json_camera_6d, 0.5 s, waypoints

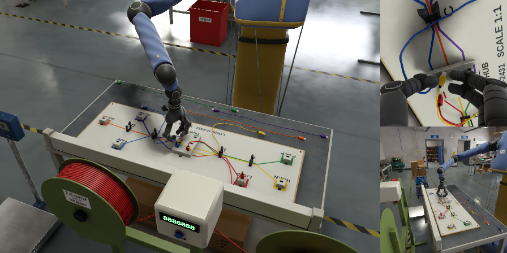R -64 52 1656, 4 80 60, 69 -45 56, 19, tips 0 -21 157, 15 21 158, -15 20 159. Base. Camera 1184, 0 -76 -64
{"arm": {"position": [-0.064, 0.052, 1.656], "rotation": [-0.719, -0.395, 0.571, 0.694, -0.455, 0.559], "gripper": 0.019, "thumb": [0.000, -0.021, 0.157], "index": [0.015, 0.021, 0.158], "middle": [-0.015, 0.020, 0.159]}, "base": [0.000, 0.000, 0.000]}

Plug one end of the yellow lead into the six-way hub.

{"arm": {"position": [-0.065, 0.074, 1.670], "rotation": [-0.731, -0.375, 0.571, 0.681, -0.459, 0.570], "gripper": 0.020, "thumb": [0.000, -0.022, 0.159], "index": [0.015, 0.020, 0.160], "middle": [-0.015, 0.021, 0.160]}, "base": [0.000, 0.000, 0.000]}
